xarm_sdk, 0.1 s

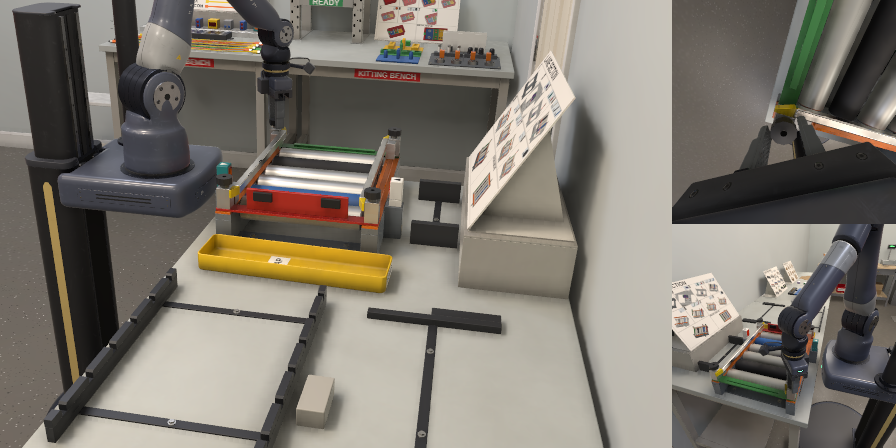R 262 290 142, 0 0 -100, 55 -83 0, 39. Base. Camera 703 -1429 666, -15 90 -42, 98 17 3
arm.set_servo_cartesian([261.9, 290.3, 142.3, -180.0, 0.1, 33.7])
arm.set_gripper_position(305)
base.move(0.0, 0.0, 0.0)

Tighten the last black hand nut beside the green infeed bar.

arm.set_servo_cartesian([262.0, 290.7, 142.3, -179.8, 0.1, 60.6])
base.move(0.0, 0.2, 0.0)
